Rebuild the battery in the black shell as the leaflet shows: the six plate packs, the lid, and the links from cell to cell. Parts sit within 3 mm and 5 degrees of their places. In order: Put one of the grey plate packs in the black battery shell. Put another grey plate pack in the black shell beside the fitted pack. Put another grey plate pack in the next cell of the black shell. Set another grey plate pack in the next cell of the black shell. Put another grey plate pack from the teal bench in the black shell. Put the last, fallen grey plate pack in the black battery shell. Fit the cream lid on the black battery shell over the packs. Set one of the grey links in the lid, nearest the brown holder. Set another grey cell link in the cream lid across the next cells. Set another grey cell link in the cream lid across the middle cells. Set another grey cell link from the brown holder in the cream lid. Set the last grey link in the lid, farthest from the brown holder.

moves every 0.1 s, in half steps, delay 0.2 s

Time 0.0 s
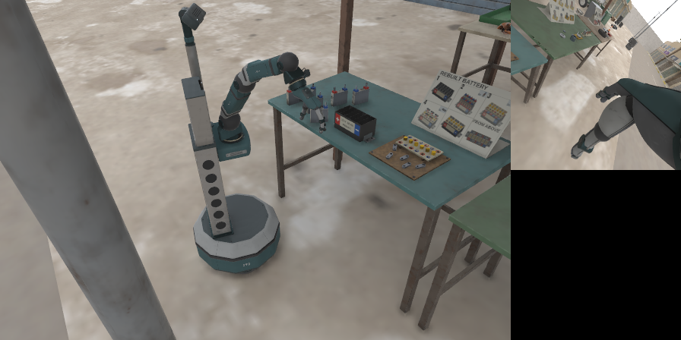C538 R541682547500600500557500418096t515488623i521606624m504606625e477673632

hold
R500498500
R500490500e500490500
R500480500e500478500
R500472500e498470501
R500464500e500464500
R500456500e502462499
R500450500e507466492
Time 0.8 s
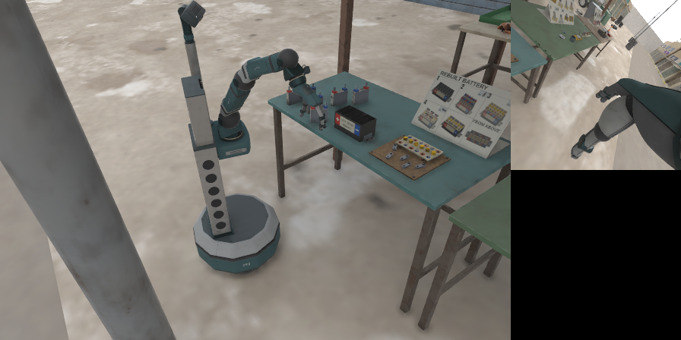C538 R541678547500600500557500418096t515488623i521606624m504606625e477670632

R500452500e505466494
R500456500e502464496
R500460500e500460500
R500462500e498458501
R500458500e500458500
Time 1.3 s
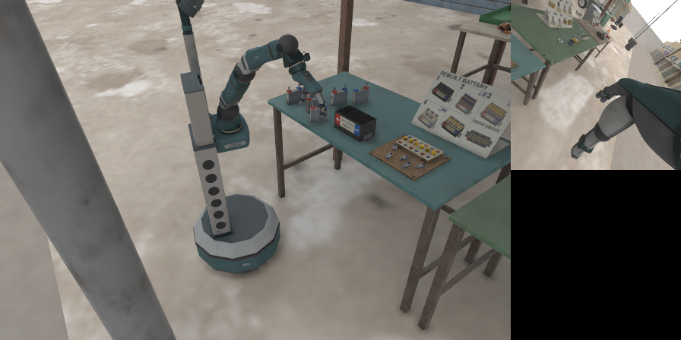C538 R541665547500600500557500418096t515488623i521606624m504606625e478660631

R500456500e502460499
R500460500e498458501
R500460500e498458501
R501456502e502460499
R500460500e500458500
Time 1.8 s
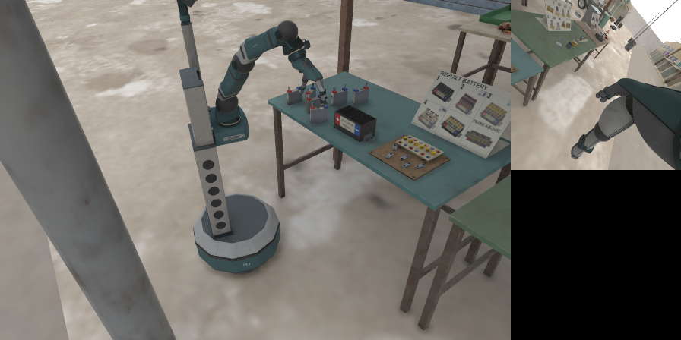C538 R541653547500600500557500418096t515488623i521606624m504606625e478648631

R500460500e500458500
R500460500e498458501
R500460500e498458501
R500460500e498458501
R500460500e498458501
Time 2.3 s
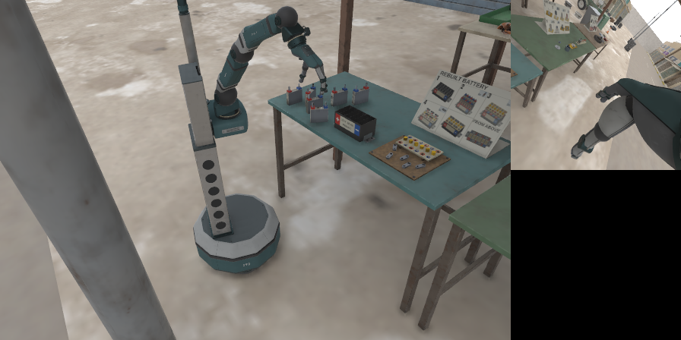C538 R541642547500600500557500418096t515488623i521606624m504606625e478637631

R500458500e500460500
R500458500e502460499
R500460500e500458500
R500458500e500458500
R500458500e500458500
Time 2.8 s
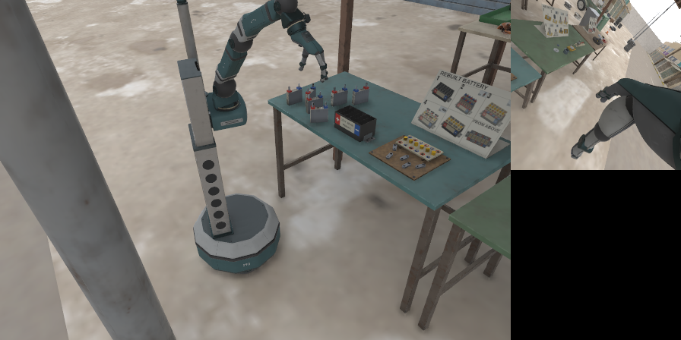C538 R541631547500600500557500418096t515488623i521606624m504606625e478625631

R500462500e498456504
R500468500e494452509
R501478502e494460509
R501488502e496478505
R500496500e500496500
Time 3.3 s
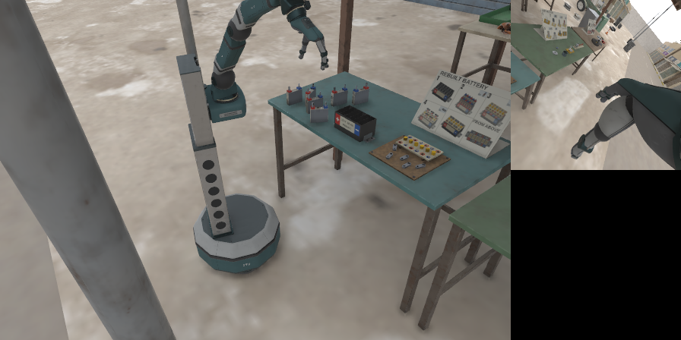C538 R541620547500600500557500418096t515488623i521606624m504606625e477613631

hold
hold
hold
hold
B500500499
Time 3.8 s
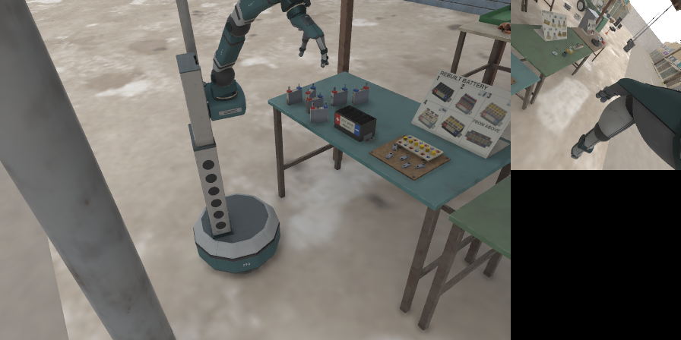C538 R541619547500600500557500418096t515488623i521606624m504606625e477610632

B500500493
B500500485
B500500477
R499500498 B500500470
B500500462
B500500455
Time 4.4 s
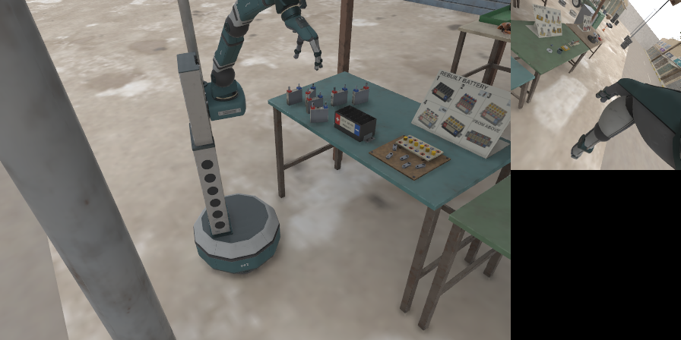C538 R534619542500600500553500415096t515488623i521606624m504606625e475610630

B500500449
R497498500 B500500443
B500500436
B500500432
B500500428
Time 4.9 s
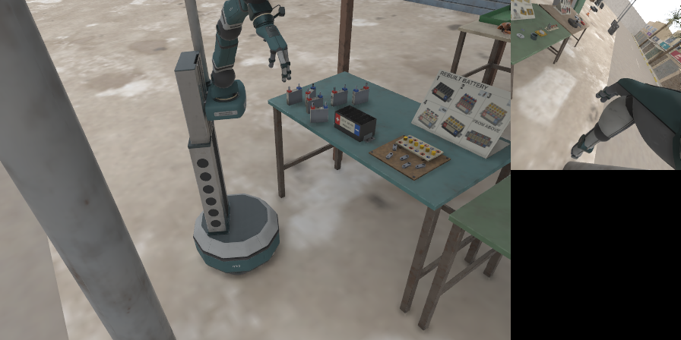C538 R504619523500600500533500406096t515488623i521606624m504606625e465611622

R500500500 B500500424
B500500421
B500500420
B500500419
B500500418
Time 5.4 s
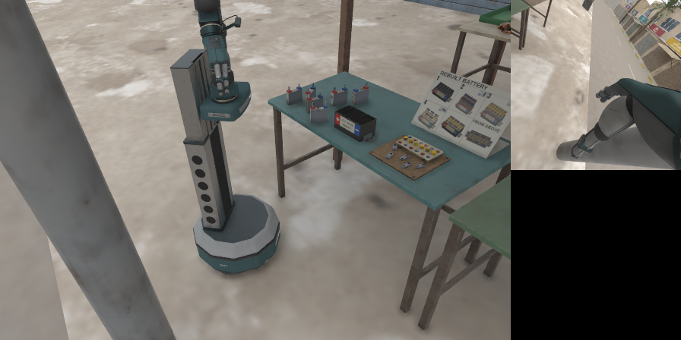C538 R463619510500600500507500400096t515488623i521606624m504606625e453611616

B500500418
B500500420
B500500422
B500500424
B500500428
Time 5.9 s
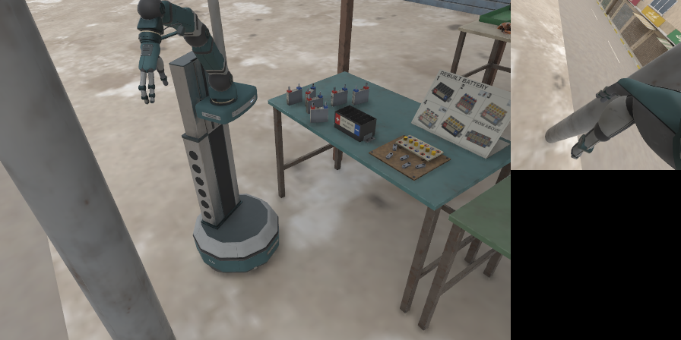C538 R408619509500600500474500404096t515488623i521606624m504606625e433611612

B500500433
B500500437
B500500443
B500500449
B500500456
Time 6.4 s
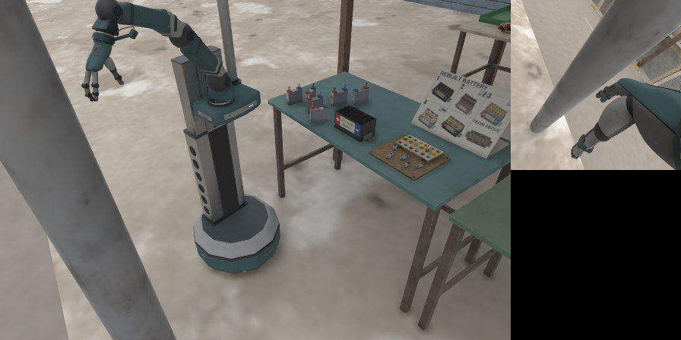C538 R372619519500600500452500412096t515488623i521606624m504606625e421611614

R502500499 B500500462
B500500470
B500500478
B500500486
R503498500 B500500493
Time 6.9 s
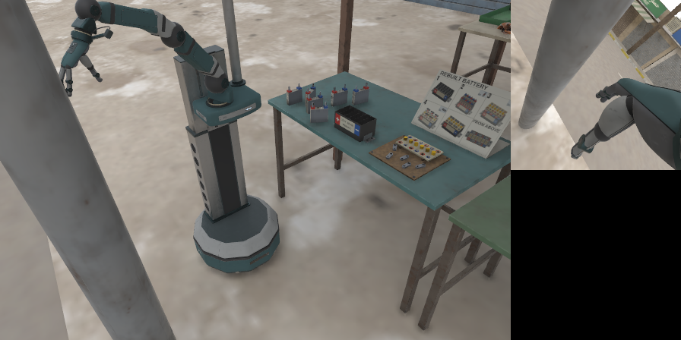C538 R350619530500600500439500421096t515488623i521606624m504606625e411611617

B507500499
B521500501
B536500501
B546500501
B549500501
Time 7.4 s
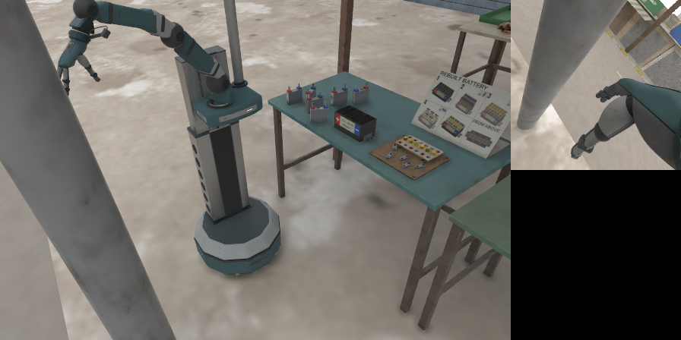C538 R351618527500600500438500421096t515488623i521606624m504606625e413610614

B544500500
B533500500
B517500500
hold
B500500500
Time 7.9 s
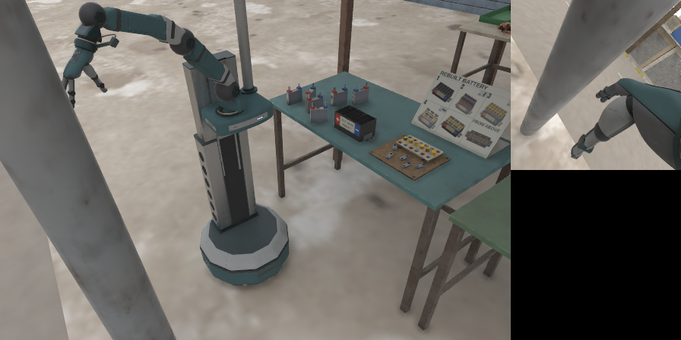C538 R363619506500600500438500421096t515488623i521606624m504606625e425611592

B501500500
R504502495 B503500500
B504500500
B505500500
B506500500
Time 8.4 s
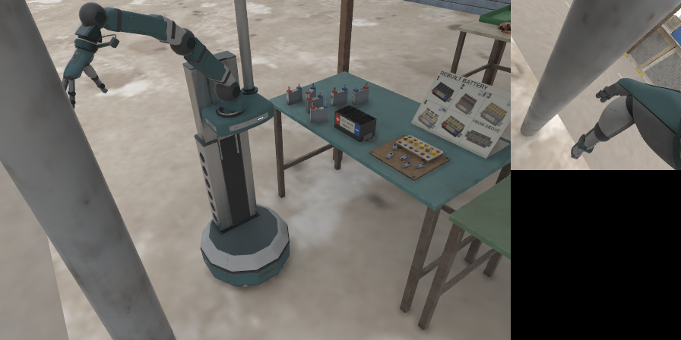C538 R363619506500600500438500421096t515488623i521606624m504606625e426610592

B507500500
B508500500
B508500500
B509500500
B509500500
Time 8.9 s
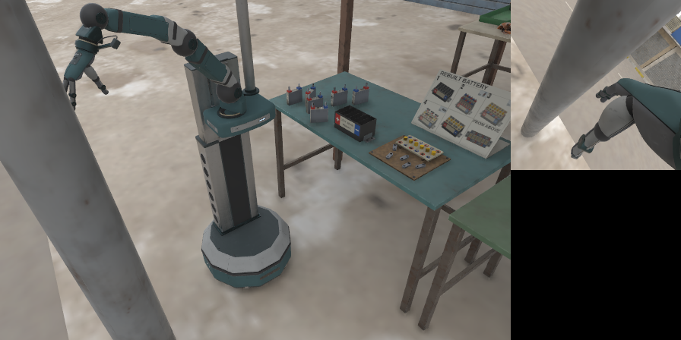C538 R365619502500600500438500421096t515488623i521606624m504606625e428610588

B510500500
B510500500
B511500500
B511500500
B510500500
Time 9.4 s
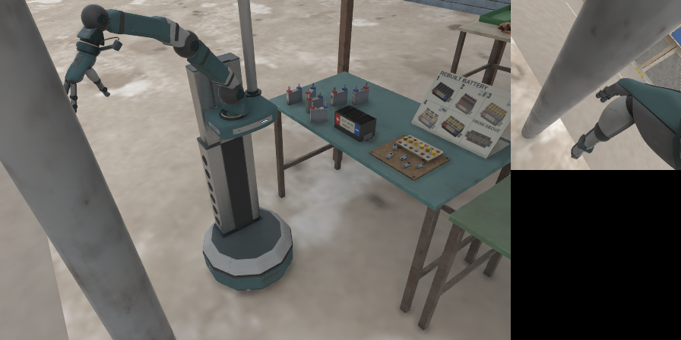C538 R368619498500600500438500421096t515488623i521606624m504606625e430610585

B510500500
B510500500
B510500500
B510500500
B510500500
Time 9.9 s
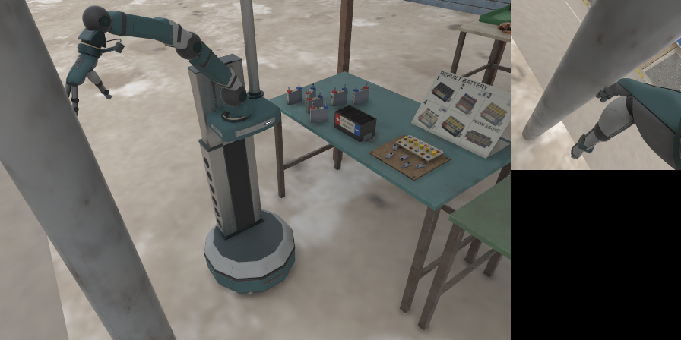C538 R371619493500600500438500421096t515488623i521606624m504606625e434610579

B509500501
B508500501
B507500500
B506500500
B505500500
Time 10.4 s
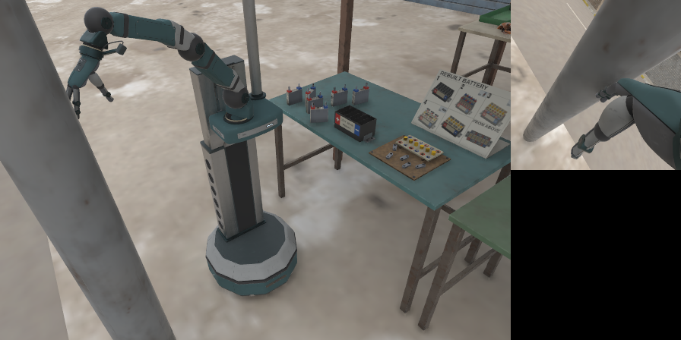C538 R374619488500600500438500421096t515488623i521606624m504606625e436610575

B505500500
B504500500
B503500500
hold
hold
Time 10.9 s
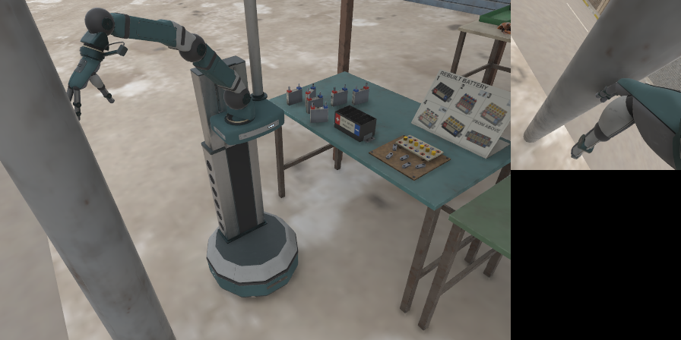C538 R375619486500600500438500421096t515488623i521606624m504606625e437610573

B501500500
hold
B502500500
B503500500
B504500500
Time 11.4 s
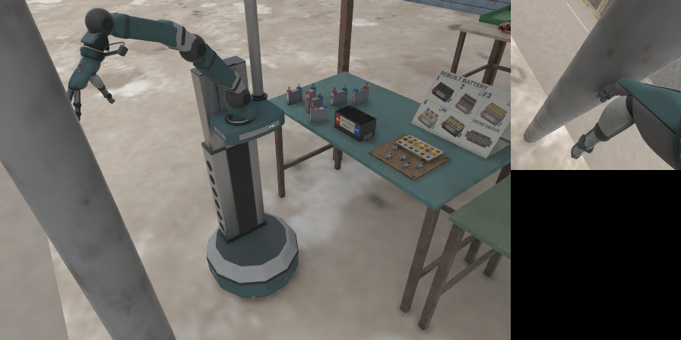C538 R375619486500600500438500421096t515488623i521606624m504606625e438610572

B505500500
B505500500
B505500500
B504500500
B504500500
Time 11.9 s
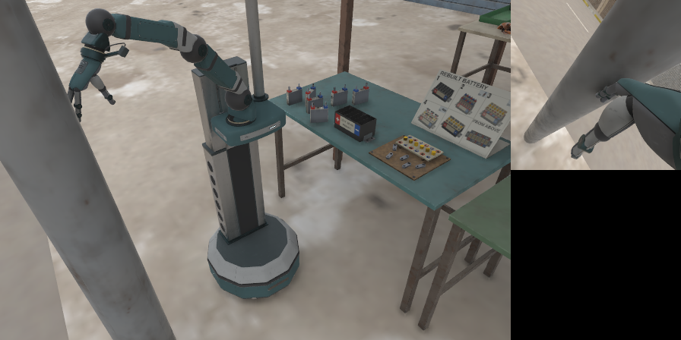C538 R377619484500600500438500421096t515488623i521606624m504606625e439610570

B504500500
B503500500
B502500500
hold
hold
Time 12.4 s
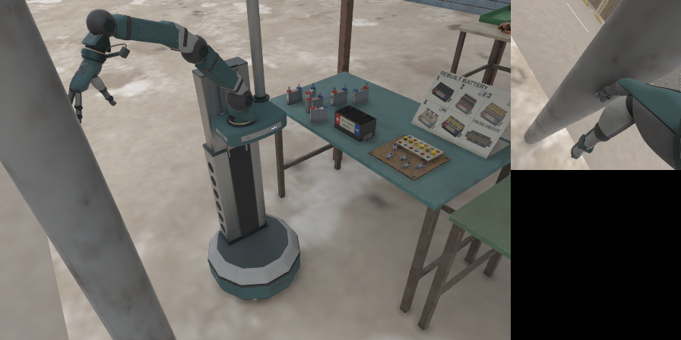C538 R378619482500600500438500421096t515488623i521606624m504606625e440610568

hold
hold
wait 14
R511500515
R522500531
R540496555
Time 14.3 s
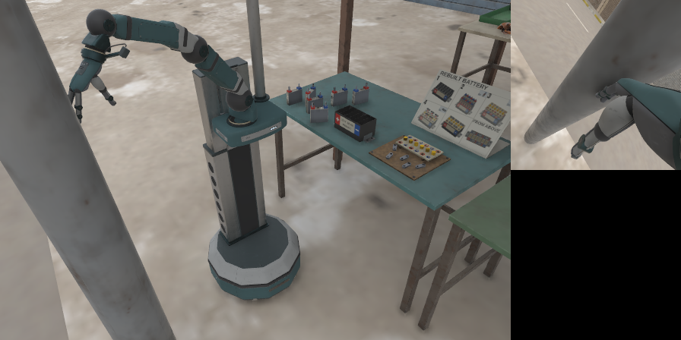C538 R378619482500600500438500421096t515488623i521606624m504606625e440610568

R555498571
R565502576
R576506571500496500500
R593514553502490499500
R606524534502484499500
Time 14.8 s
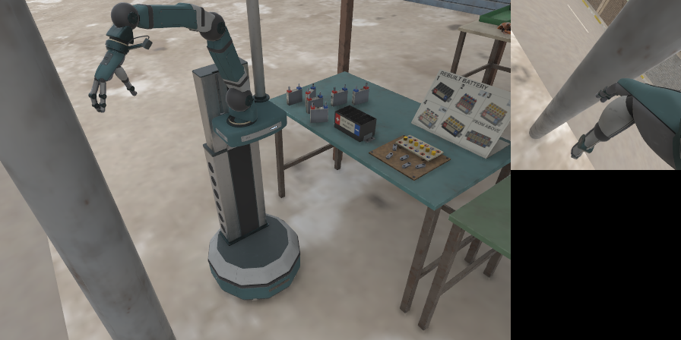C538 R392619499500600499439499421096t515488623i521606624m504606625e455598588

R616532507502478499500
R623538485502474499500
R629542473502470499500
R632542470502468499500
R636542475500468497500
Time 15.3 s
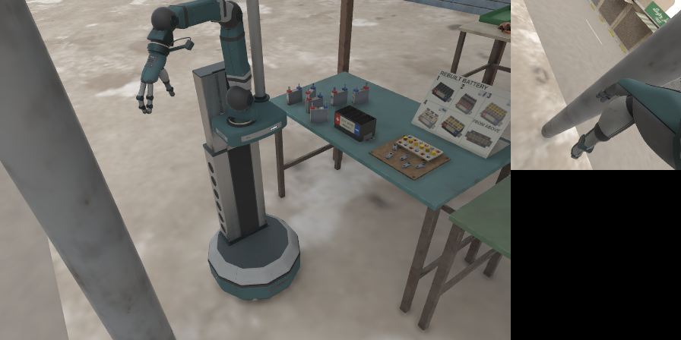C538 R422627504499600499455499411096t515488623i521606624m504606625e470595607

R636544480500468497500
R637544484500468497500
R639544487500466497500
R640544492499466498500
R639544497499466498500
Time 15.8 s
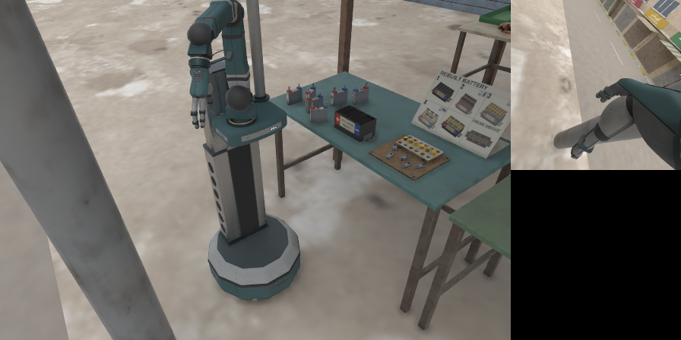C538 R459641499499600500488500401096t515488623i521606624m504606625e471595615

R640544505500466497500
R640544512502466499500
R640546519500466497500
R638546526500466497500
R636546534500466497500
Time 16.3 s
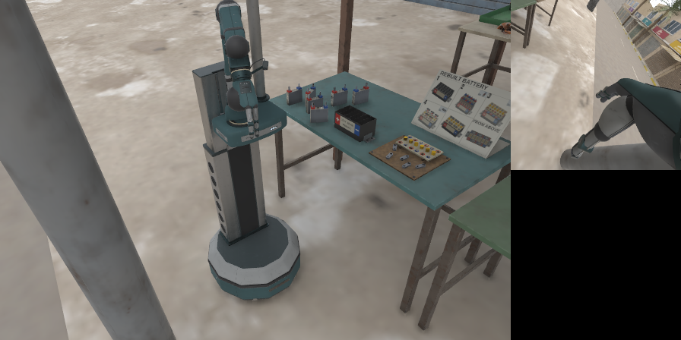C538 R494653501499600500520500402096t515488623i521606624m504606625e469595616

R634546541500466497500
R633544549500466497500
R630544556502466499500
R626544564502466499500
R622546569500466497500
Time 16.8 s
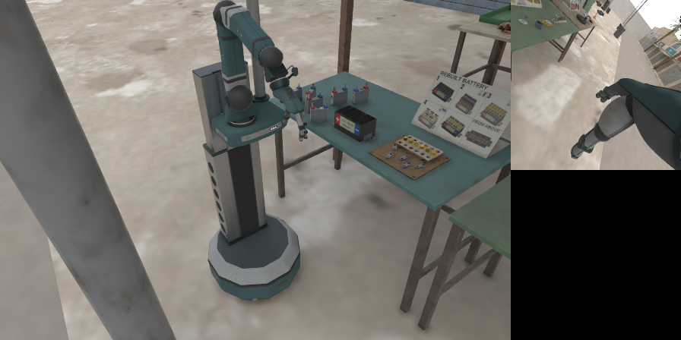C538 R524664511499600500547500412096t515488623i521606624m504606625e468595612

R618544577500468497500
R613544583502468499500
R609544589502468499500
R604544595500468497500
R599544601500468497500
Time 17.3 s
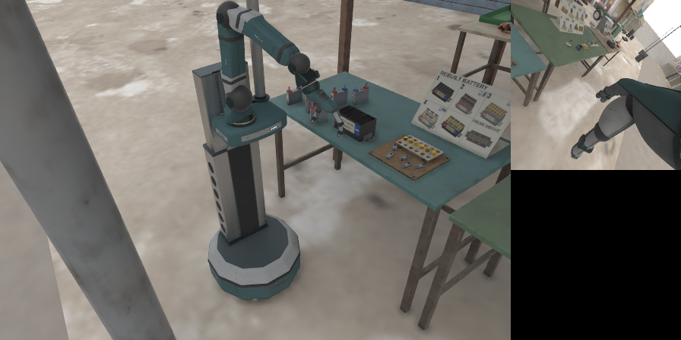C538 R556677532499600500574500433096t515488623i521606624m504606625e472595605

R593542608502468499500
R589542611502468499500
R584542615502468499500
R579542618502468499500
R574542622502470499500
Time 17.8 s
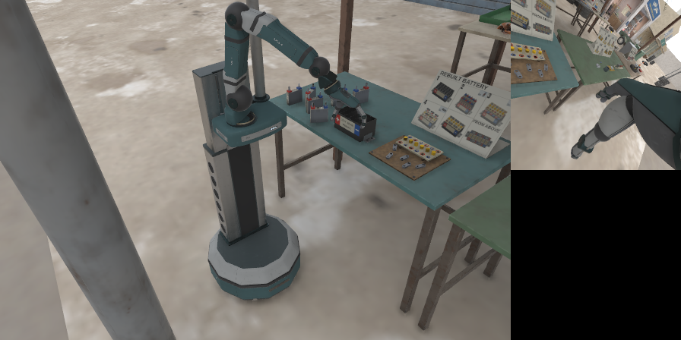C538 R579689559499600499591500458096t515488623i521606624m504606625e481595602

R568540624502470499500
R562540628502470499500
R556540630502470499500
R551538631502472499500
R546538635502472499500
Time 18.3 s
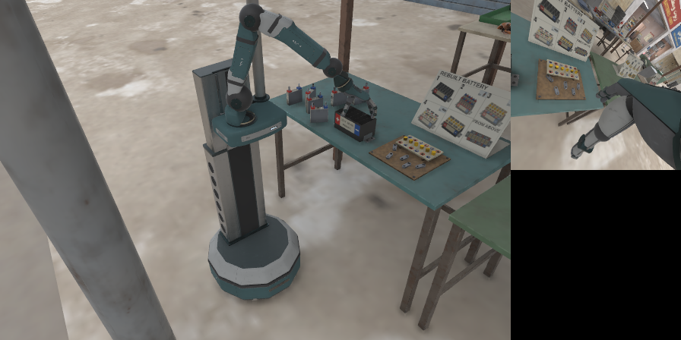C538 R595699588499600499598501482096t515488623i521606624m504606625e492598603

R542538635502472499500
R540538637502474499500
R538538633502474499500
R534536628502476499500
R532532618502480499500
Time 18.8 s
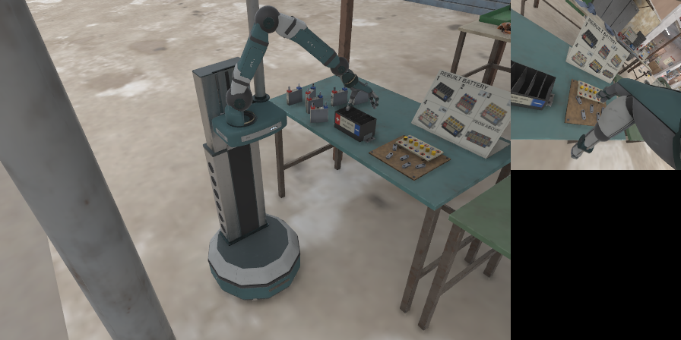C538 R606709622500600500600500508096t515488623i521606624m504606625e506603609

R525524588502486499500
R516516555502490499500
R507508530
hold
hold
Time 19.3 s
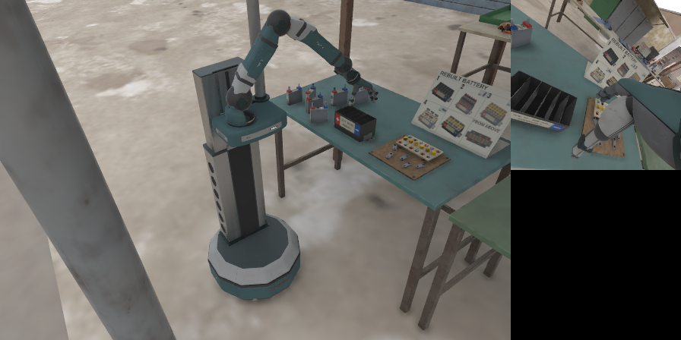C538 R612715644500600500597500523096t515488623i521606624m504606625e517609618

hold
hold
B501500506
B501500517
B502500529
R500500503 B504500540
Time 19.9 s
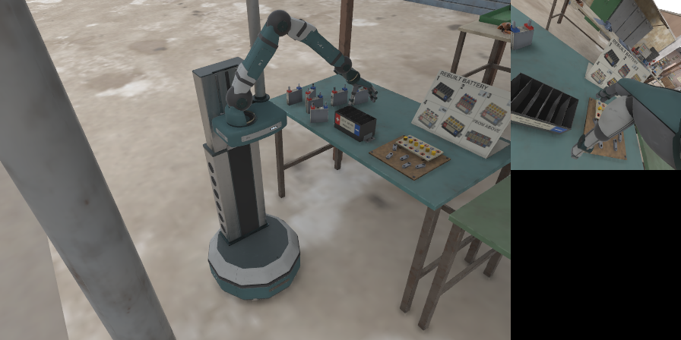C538 R612716647500600500597500524096t515488623i521606624m504606625e517609619

B505500550
R500500500 B505500559
B505500566
B506500571
B507500575
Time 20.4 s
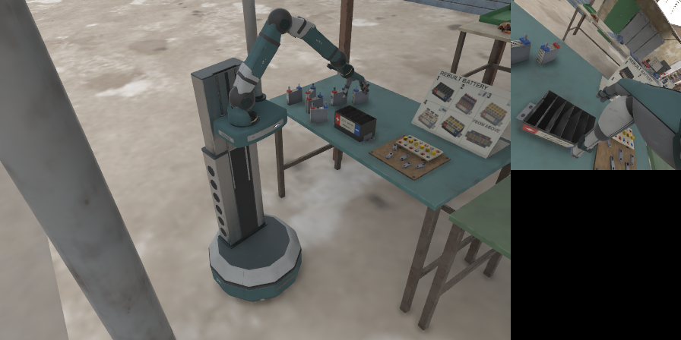C538 R607716668500600500592500539096t515488623i521606624m504606625e518609626

B507500577
B507500576
B506500573
B506500569
B506500564
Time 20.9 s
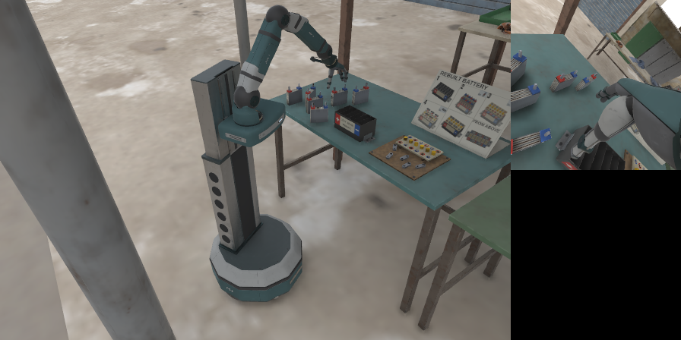C538 R590716705500600500577500564096t515488623i521606624m504606625e516609638

B505500557
B504500547
B503500536
B502500525
R502500499 B501500513
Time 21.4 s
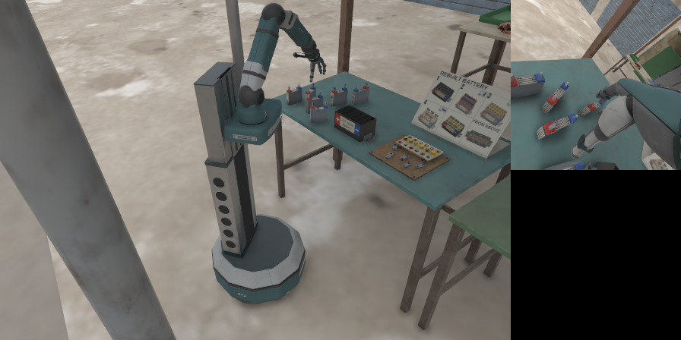C538 R569716729500600500561500580096t515488623i521606624m504606625e512609648

R502500499
hold
hold
hold
R502506499504506502500 B500500500
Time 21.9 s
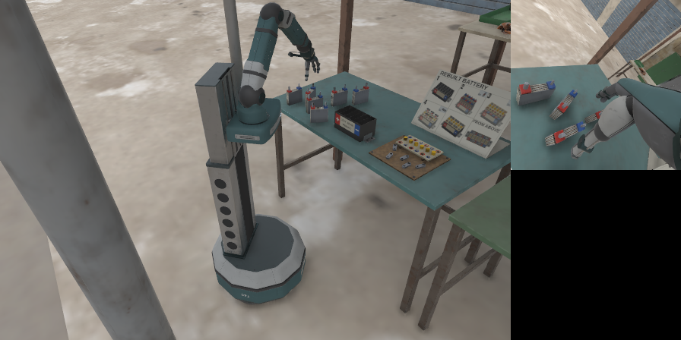C538 R564716734500600500557500582096t515488623i521606624m504606625e511610650

R505514496509516506500
R510528493517528513500
R513540491524540520500
R516552488532552524500
R519560486537556527500
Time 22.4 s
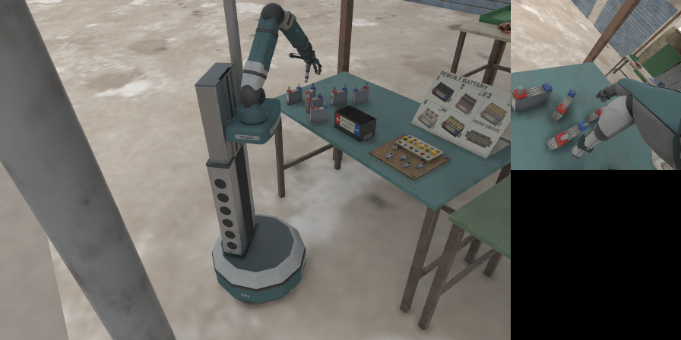C538 R565720733494599510569497572096t515488623i521606624m504606625e514611651

R518556487536550526500
R512548489530540520500
R507538492517524513500
R504530495506510505500
R503516498
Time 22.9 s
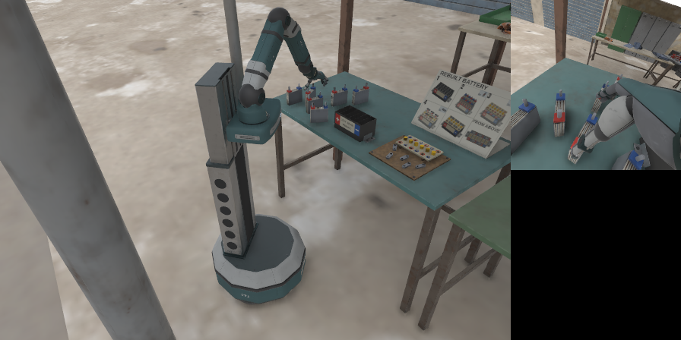C538 R569733732484589542593499537096t515488623i521606624m504606625e519617655

hold
hold
hold
R500512497
R500526497
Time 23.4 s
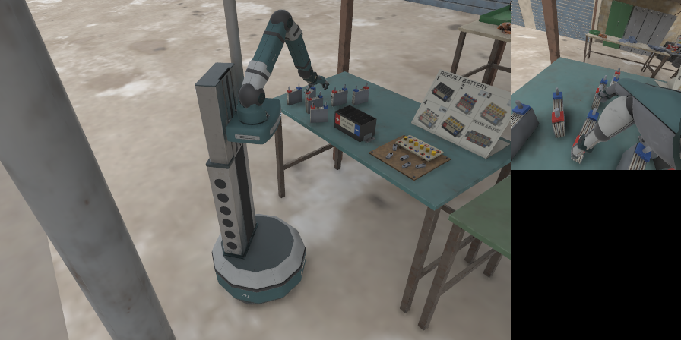C538 R569737732484588546595500532096t515488623i521606624m504606625e521619657

R499540498
R500548500
R500544500
R499532498
R499516498
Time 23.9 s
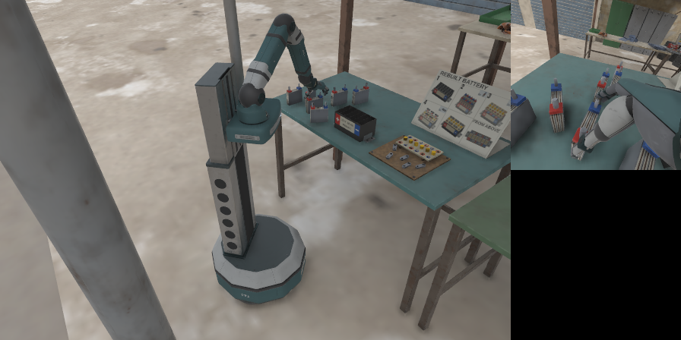C538 R569746731484588545595500532096t515488623i521606624m504606625e524624661

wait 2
Rt500505501i500495501m500495500
hold
Rt500505501i500493501m500495500
Rt500506500i500494500m500501500
Rt500506500i500499500m500501500
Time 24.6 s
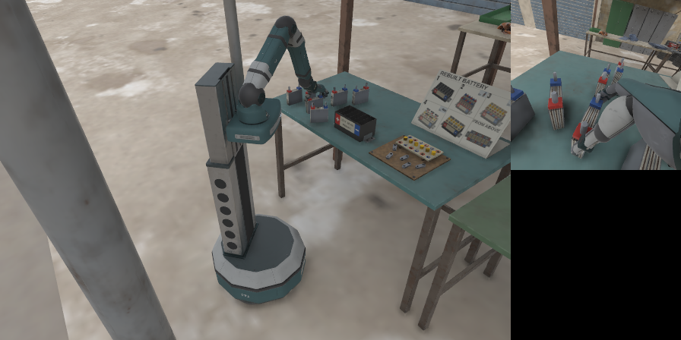C538 R569749731484588546595500532095t515492624i521601625m504603625e526627663

Rt500503501i500498501m500498500
Rt499507502i500494502m500495501
Rt500512502i500489502m500494500
Rt500513502
R500500500496496498500
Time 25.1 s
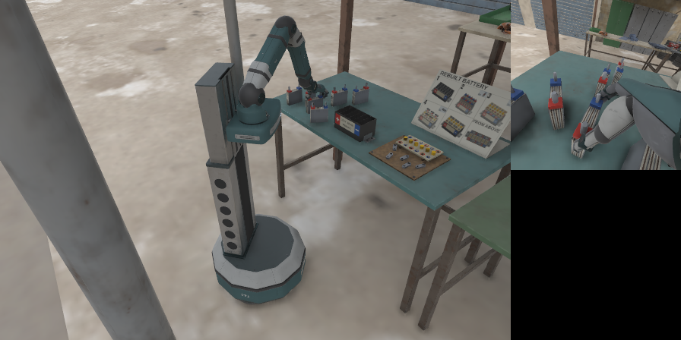C538 R569749731484588546595500532091t515495625i521599626m504603625e526627663

R498498501488488494500m500495501
R500496503480478490500
R501496504475470486500t498512502
R499496506474466484500
R496496505474464484500
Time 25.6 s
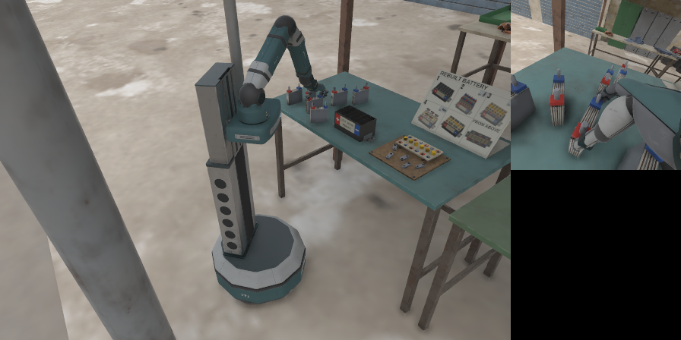C538 R569749731484593534590500543089t517496625i521598626m504602626e525626662

R496496505474462482500
R496498505479460481500
R494498505480460480500
R494498505483462480500
R495500504487470485500
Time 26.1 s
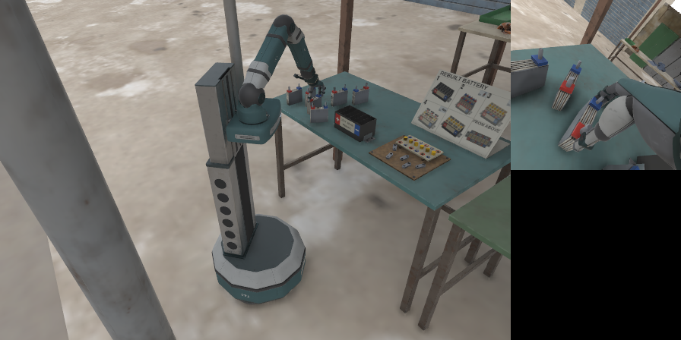C538 R569749732492599509572499570088t515496625i521599626m504600626e524626663

R497500502492480489500m500499500
R496500501496490495500
hold
hold
hold
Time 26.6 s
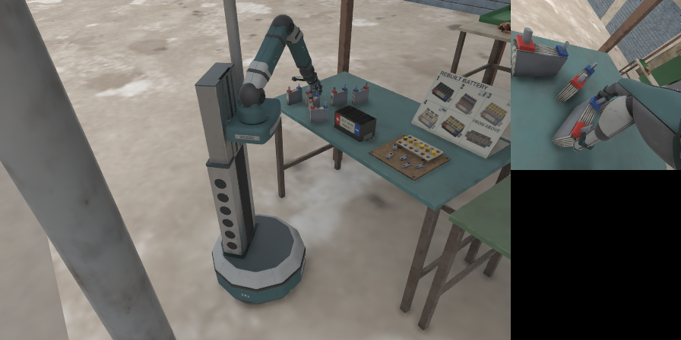C538 R569749732504600498553500585088t515496625i521599625m504600626e523626664

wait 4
Rt500506501i500495501m500499500
Rt501500500i500499500m500499500
R497500500t500498500i500502500m500502500
Rt500496499i500500501m500504500
R498500501501502502500t500496499i500504500m500504500
R497498502
R497498502504504502500
R497498502504504502500
